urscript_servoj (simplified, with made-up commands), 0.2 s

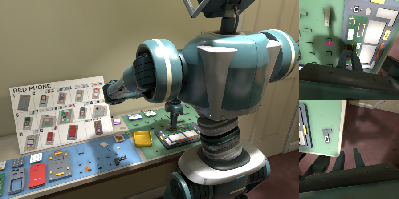R joints 85 79 -122 133 -118 64 37, 270 -307 81, 0 0 -100, 40 -92 0, 27. L joints 58 13 -90 98 58 -87 -9, 346 -14 48, -1 1 -100, -100 8 1, 15. Torso joints 472. Base. Camera -518 461 656, 84 -34 -44, -37 -93 0
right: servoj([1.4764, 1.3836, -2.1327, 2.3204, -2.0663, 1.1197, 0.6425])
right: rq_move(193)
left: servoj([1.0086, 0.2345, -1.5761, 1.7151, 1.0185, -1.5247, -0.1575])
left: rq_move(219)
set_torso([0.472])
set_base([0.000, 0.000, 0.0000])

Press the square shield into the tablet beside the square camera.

left: servoj([0.9895, 0.0796, -1.5646, 1.5694, 0.9919, -1.5267, -0.0844])
left: rq_move(255)
set_base([0.000, 0.000, 0.0001])
